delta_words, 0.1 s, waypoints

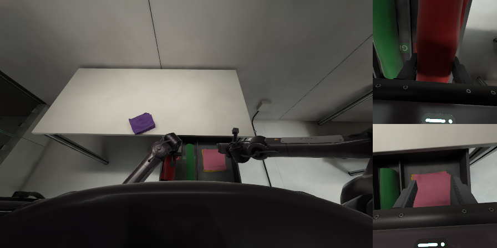R 216 683 278, 0 87 50, 100 0 0, 65. L -91 753 243, -13 99 0, -99 -13 2, 57. Base. Head 0 58. Camera 1643, 0 85 53, 100 0 0

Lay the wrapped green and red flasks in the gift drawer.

R right 0 tipaway 0 L right 3 down 18 away 1 tipaway 0 close 6 B500500500 E500495
